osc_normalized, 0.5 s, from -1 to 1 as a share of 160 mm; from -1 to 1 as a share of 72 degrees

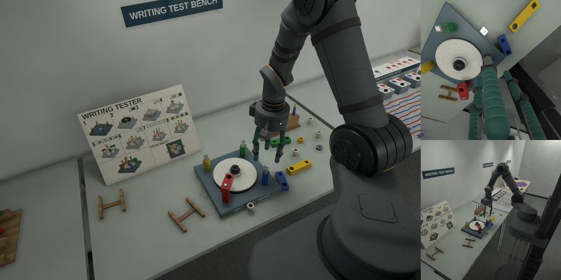R 475 -104 158, 0 1 -100, -9 -100 -1, 65. Base. Camera -23 296 786, 70 -27 -66, -42 -90 -7

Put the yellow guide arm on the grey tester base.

[0.010, -0.690, -0.225, -0.004, -0.002, -0.210, -0.01, 0.000, 0.000, 0.000]
